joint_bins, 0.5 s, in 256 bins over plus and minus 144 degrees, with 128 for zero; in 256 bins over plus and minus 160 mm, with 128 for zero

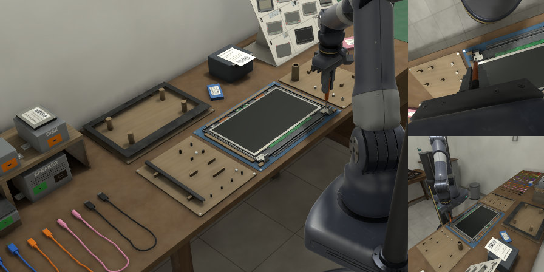R joints 48 31 92 0 57 142, 346 -319 893, 0 -1 -100, 17 98 -1, 13. Torso joints 440. Camera -263 1010 1816, 51 -61 -60, -80 -60 -7

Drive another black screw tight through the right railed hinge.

128 128 128 128 128 145 0 128
